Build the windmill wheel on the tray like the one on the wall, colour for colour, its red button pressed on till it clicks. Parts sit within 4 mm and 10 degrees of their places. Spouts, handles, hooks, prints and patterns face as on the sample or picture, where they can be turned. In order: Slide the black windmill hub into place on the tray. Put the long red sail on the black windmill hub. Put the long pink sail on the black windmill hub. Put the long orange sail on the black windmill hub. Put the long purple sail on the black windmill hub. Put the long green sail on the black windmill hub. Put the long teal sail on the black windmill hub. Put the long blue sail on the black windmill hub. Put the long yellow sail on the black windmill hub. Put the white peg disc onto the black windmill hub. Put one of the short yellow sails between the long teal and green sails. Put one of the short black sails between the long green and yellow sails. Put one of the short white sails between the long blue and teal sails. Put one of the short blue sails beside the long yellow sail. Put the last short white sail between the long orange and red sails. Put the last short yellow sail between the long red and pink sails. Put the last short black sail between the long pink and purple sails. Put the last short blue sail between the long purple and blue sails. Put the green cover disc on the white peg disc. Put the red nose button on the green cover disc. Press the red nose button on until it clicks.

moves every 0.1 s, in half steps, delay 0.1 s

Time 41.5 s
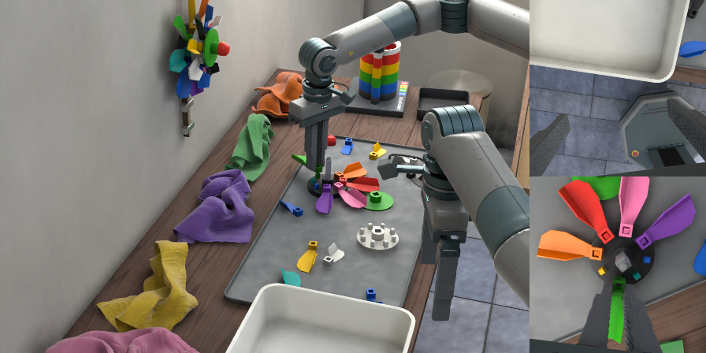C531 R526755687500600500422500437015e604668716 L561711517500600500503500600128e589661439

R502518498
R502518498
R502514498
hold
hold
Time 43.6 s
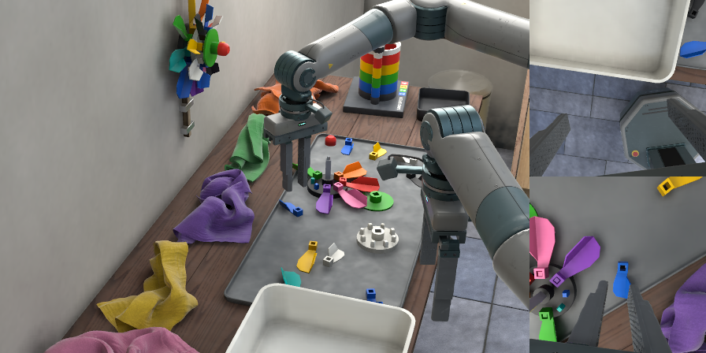C531 R513749653500600500413501451027e585664696 L561711517500600500503500600128e589661439

R494498320498530500500
R496500320498530500500
R496502322498532500500
R498506322500530500500
R499510326500528502500
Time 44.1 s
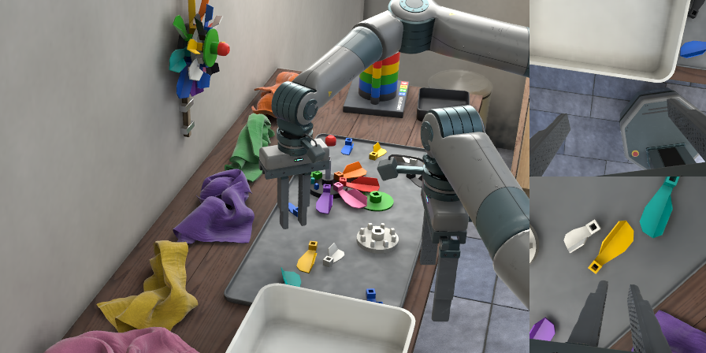C531 R511749616500600500404500471027e572663673 L561711517500600500503500600128e589661439

R499518334500524502500
R498526360498518502500e471520379
R500534396e481526407
R501532436
hold
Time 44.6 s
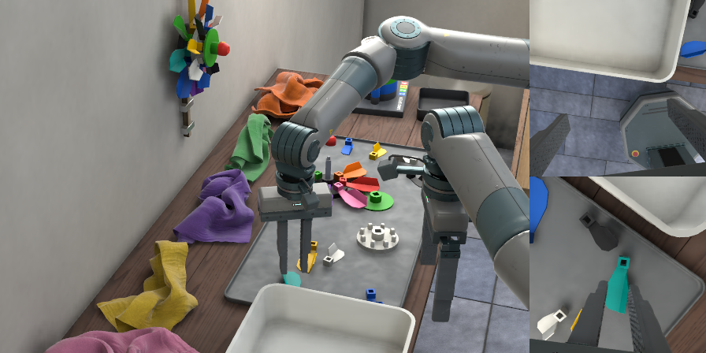C531 R511754585500600501401500487027e565666648 L561711517500600500503500600128e589661439

R501508490
hold
R502500500500500500500
hold
hold
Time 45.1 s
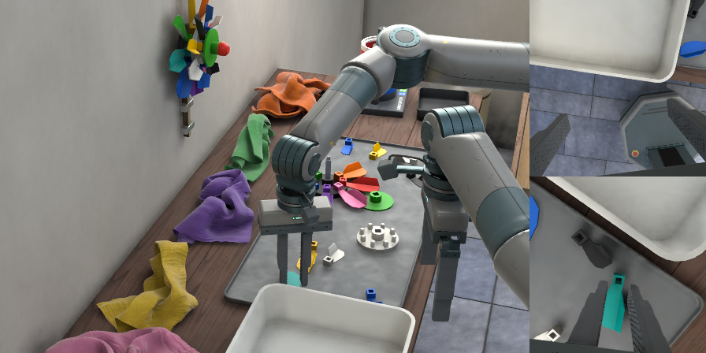C531 R511756581500600500401500487027e564668644 L561711517500600500503500600128e589661439

R502510502
R502522504
R502528504
R502524502
R502514500
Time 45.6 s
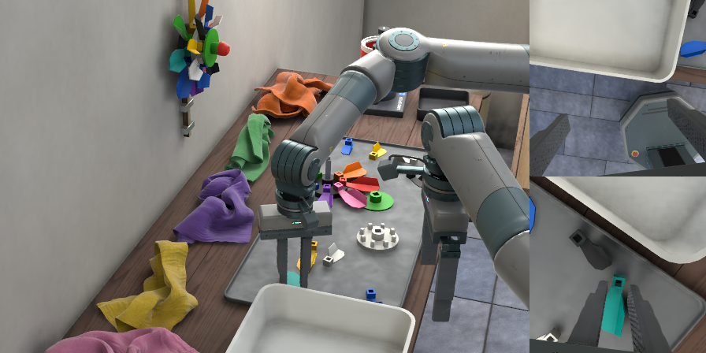C531 R511760581500600500401500487027e564670644 L561711517500600500503500600128e589661439

R504506502500502500473
R502502502
hold
R502500502
R502496504
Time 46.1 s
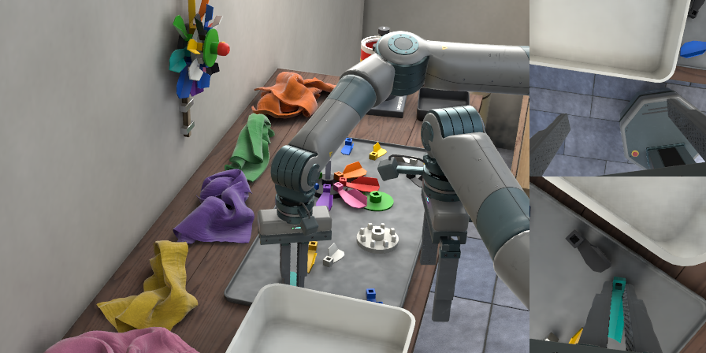C531 R510761581500600500401500488015e564671643 L561711517500600500503500600128e589661439

R505480514500498500500
R506462532500494500500
R510450570498482500500
R514450609498466500500
R520460641498450500500
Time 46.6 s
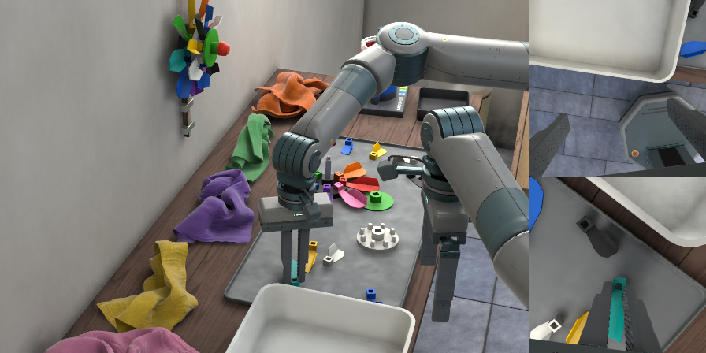C531 R511755590500600500402500480015e565667653 L561711517500600500503500600128e589661439

R520472657500438500500
R521482665502430500500e547490630
R521488665502426498500e551498621
R523494667502426498500e556498617
R523496665500426498500
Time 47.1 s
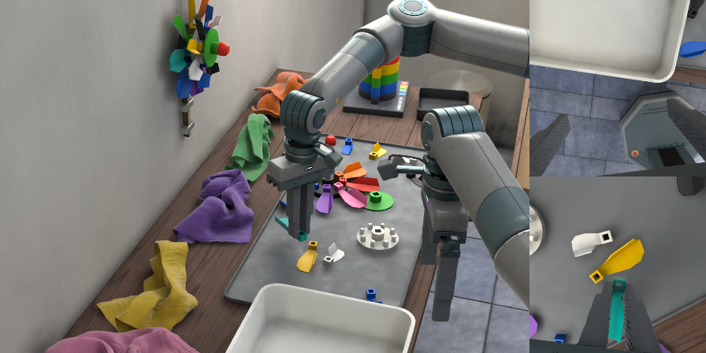C531 R515751619500600500419500441015e573664675 L561711517500600500503500600128e589661439

R523498667500426500500
R521498665500424500500
R521500665502424500500
R521502663502426500500
R522504657502436500500e564510573
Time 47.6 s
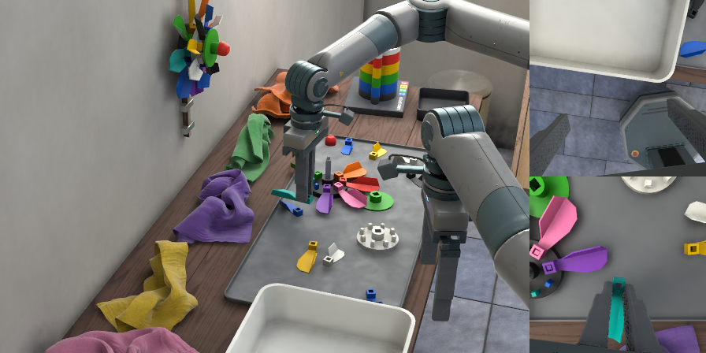C531 R519751653500600499460499408015e587666698 L561711517500600500503500600128e589661439

R520506645502448500500e555508559
R516508617502466500500
R513510585502480500500
R509508552
hold
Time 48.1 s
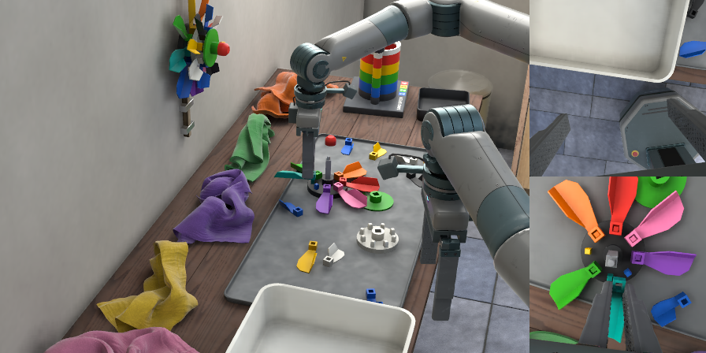C531 R522753678500600500488500401015e598668711 L561710517500600500503500600128e589661439

hold
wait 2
R502498498500498500500
R504502498
R504506496500496500500
R502508498
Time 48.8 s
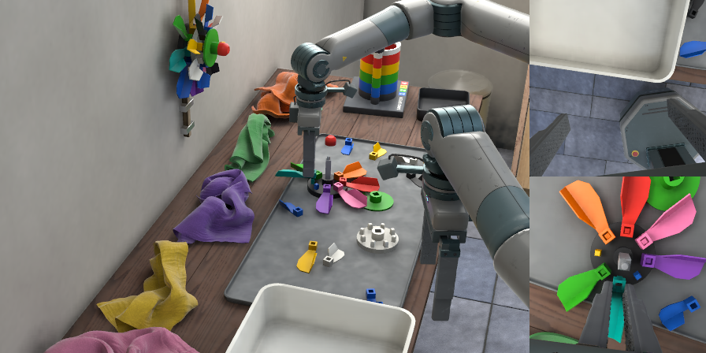C531 R522754680500600500490500401015e599668712 L561711517500600500503500600128e589661439

R502512498
R502516500
R502516500
R502512500
R502506498
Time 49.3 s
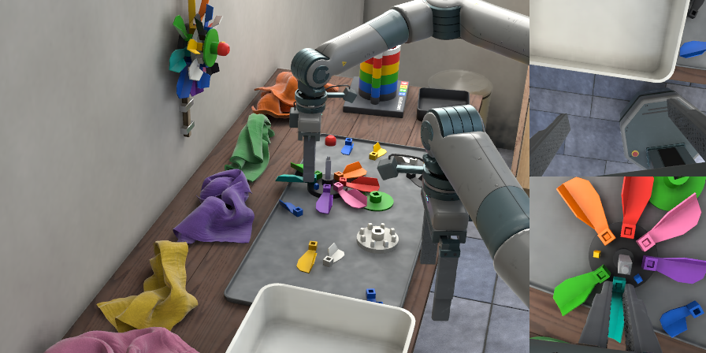C531 R522757680500600500491500400015e599670712 L561711517500600500503500600128e589661439

R502502498
hold
hold
R502498500500500500510
R502498500500500500503
R502496500
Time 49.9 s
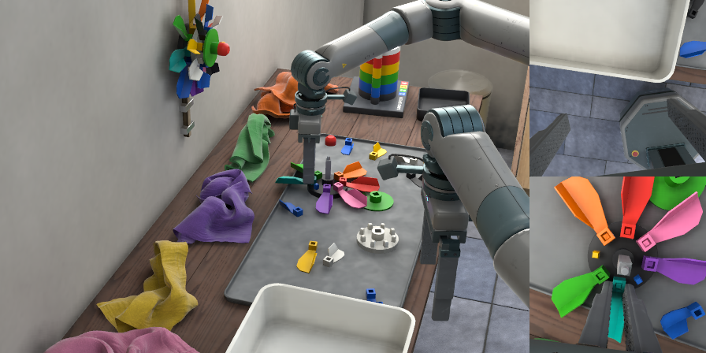C531 R522758680500600500491500400024e599670712 L561711517500600500503500600128e589661439

R502482498
R502466494
R509454474500502500500
R515452445500508500500
R525462405500524500500e481472479
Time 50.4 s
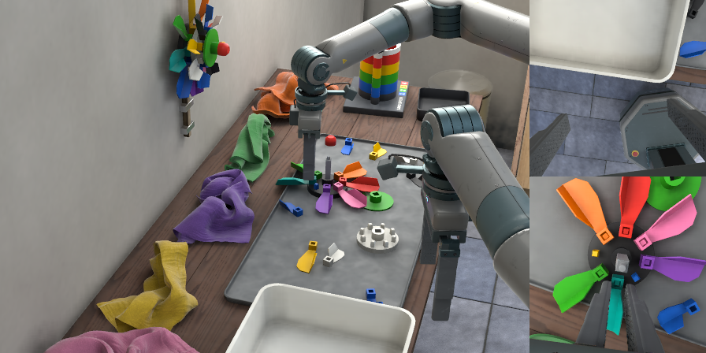C531 R522754679500600500491500400018e599669712 L561711517500600500503500600128e589661439

R533474370500540500509
R540482346500556500500
R543488337500568500500
R543492333498574500500
R543494333498578500500e440484427
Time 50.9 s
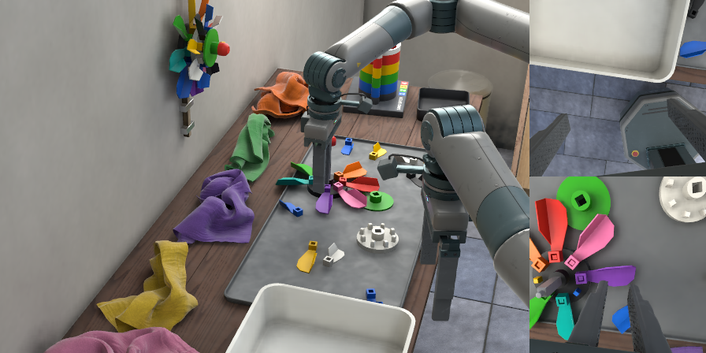C531 R528749654500600501463501407027e593664706 L561711517500600500503500600128e589661439

R543498333498578500500e435484415
R545498333498578500500e433486405
R545500333498578500500e435488399
R545502333498578500500e434492387
R543506333498578500500e438498383
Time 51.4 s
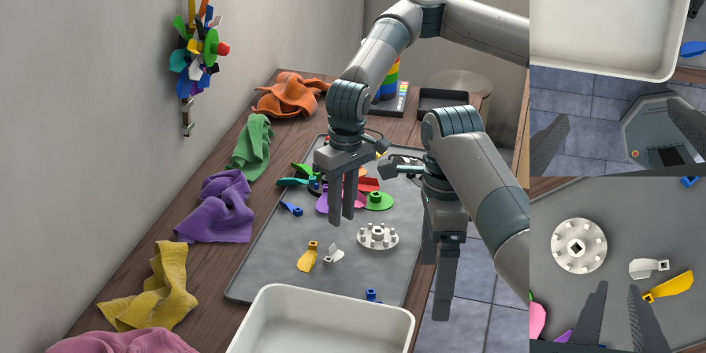C531 R537749620500600501420500439027e581660689 L561710517500600500503500600128e589661439

R543510335498576500500e441500375
R542518344498568500500
R538524356498554500500
R530530388498536500500
R522532423498520500500
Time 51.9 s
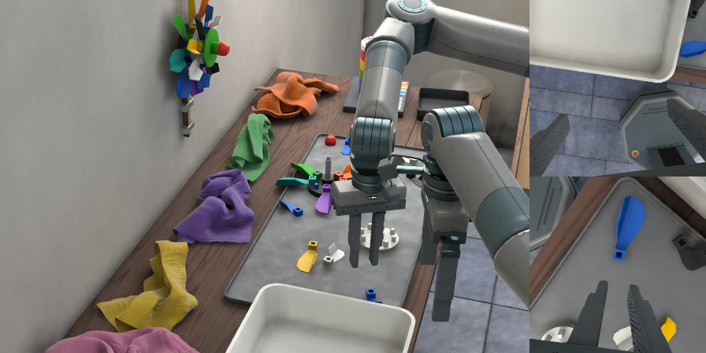C531 R545752584500600501401500488027e568661660 L561711517500600500503500600128e589661439

R514524459
R507514484
hold
hold
hold
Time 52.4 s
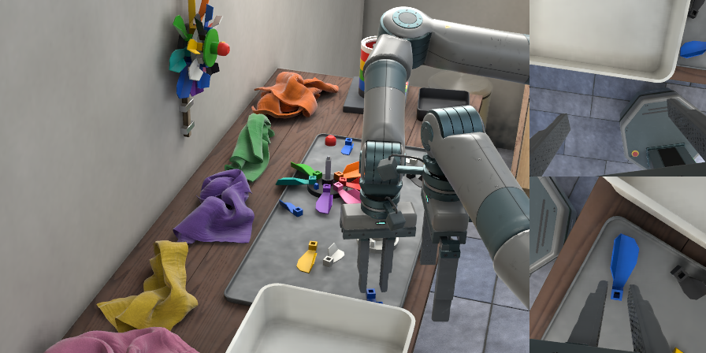C531 R547756577500600500400500494027e566663656 L561711517500600500503500600128e589661439

hold
hold
R502498504
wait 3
R500512502
R500524504500502500500
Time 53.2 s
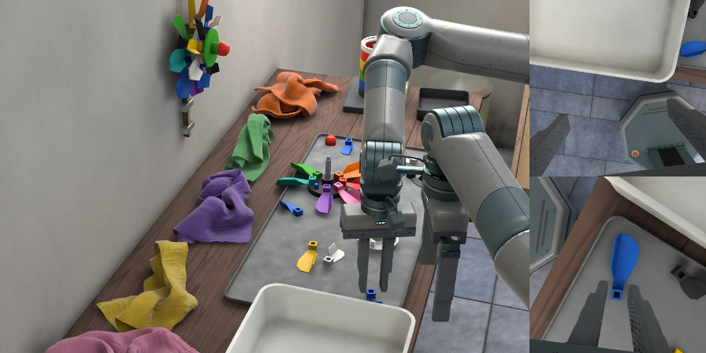C531 R547756577500600500400500493027e566663656 L561711517500600500503500600128e589661439

R502528504
R502524502
hold
R502508500500500502473
R502502502
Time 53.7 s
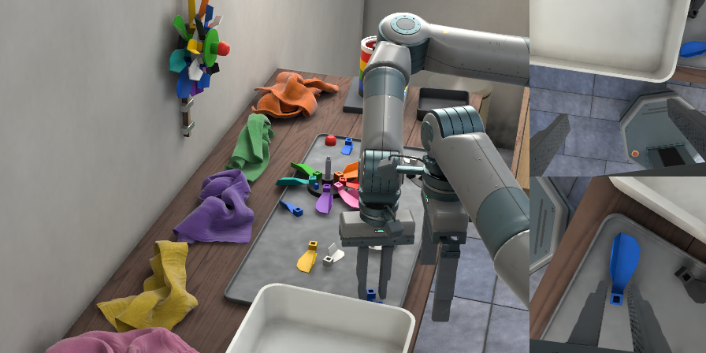C531 R547761577500600500400500494027e566666656 L561711517500600500503500600128e589661439

hold
hold
R502496504
R499478516
R492458534500504500500
